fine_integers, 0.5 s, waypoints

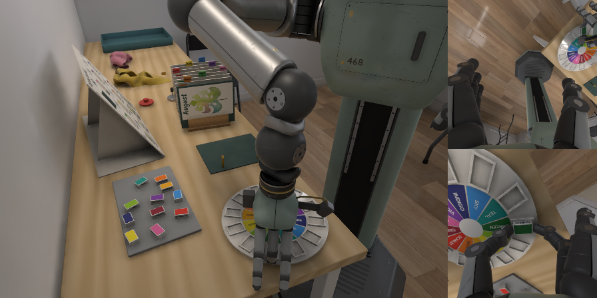R 526 -62 28, 1 1 -100, 91 41 1, 29, tips 0 -23 145, 23 87 141, 0 24 146, -23 87 141. L 443 200 319, 0 0 -100, 0 -100 0, 126, tips 0 76 145, 23 -74 147, 0 -74 147, -23 -74 147. Base. Camera 886 87 515, -68 -48 -56, -56 83 -3
52640,-6228,2776,17037,26359,152,2924,0,-2315,14512,2303,8723,14112,0,2379,14650,-2303,8724,14111,44262,20018,31905,31410,12,-34,12610,0,7574,14486,2303,-7404,14655,0,-7404,14655,-2303,-7404,14655,0,0,0

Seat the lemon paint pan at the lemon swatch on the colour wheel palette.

52809,-6643,4841,16589,26659,118,4448,0,-3180,14515,2303,9823,13312,0,3011,14655,-2303,9824,13311,44284,19999,31905,31416,12,-23,12610,0,7574,14486,2303,-7404,14655,0,-7404,14655,-2303,-7404,14655,1,9,0
